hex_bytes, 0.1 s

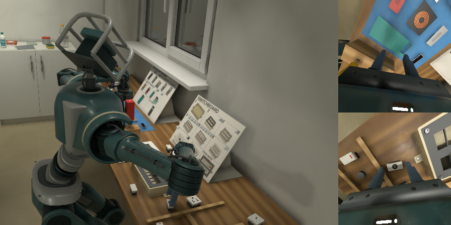R 72 763 984, -15 99 -3, -15 0 99, 59. L -204 697 1635, 0 100 0, 66 0 75, 48. Base. Camera 814, 3 38 92, 100 -9 0

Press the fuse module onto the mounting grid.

7F27FC84E8008008007E480080080080080080090A800800800
